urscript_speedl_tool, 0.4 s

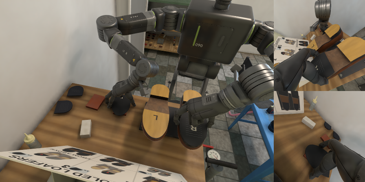R -48 559 479, 0 100 1, -100 0 -5, 96, tips 15 -12 123, 24 104 125, 6 106 126, -10 40 66, -22 39 59. L 208 436 306, 3 100 -5, 98 -5 -21, 86, tips 15 3 124, 24 -98 125, 6 -98 126, -10 -43 56, -22 -42 51. Base. Camera 578, 3 70 71, 100 -4 0

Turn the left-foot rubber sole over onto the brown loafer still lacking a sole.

speedl(in_tool([0.000, 0.000, 0.000, 0.00, 0.00, 0.00]), a=5) # right
rq_move(18) # right
set_thumb([0.000, 0.022, 0.001]) # right
set_index([-0.001, -0.001, 0.001]) # right
set_middle([0.000, -0.017, 0.000]) # right
set_ring([0.000, 0.000, 0.000]) # right
set_little([0.000, 0.000, 0.000]) # right
speedl(in_tool([0.000, 0.000, 0.000, 0.00, 0.00, 0.00]), a=5) # left
rq_move(17) # left
set_thumb([-0.003, 0.032, -0.003]) # left
set_index([0.000, -0.018, -0.002]) # left
set_middle([0.001, -0.023, 0.001]) # left
set_ring([0.000, 0.000, 0.000]) # left
set_little([0.000, 0.000, 0.000]) # left
set_base([0.000, 0.000, 0.000])
